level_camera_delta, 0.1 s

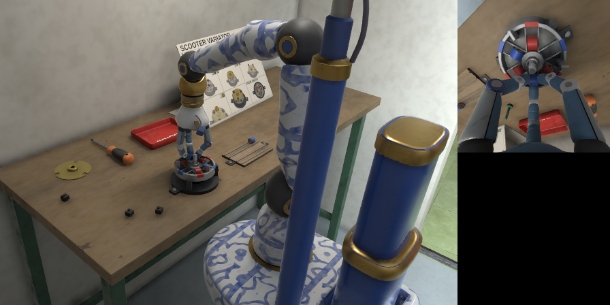R -71 593 1012, 0 100 0, -98 0 20, 12, tips 0 -16 146, 13 7 146, -10 6 145. Base. Camera 667, 3 50 86, 100 -6 0

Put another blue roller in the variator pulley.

R501504500500501500488t500505498i495493497m501499499 B500500500
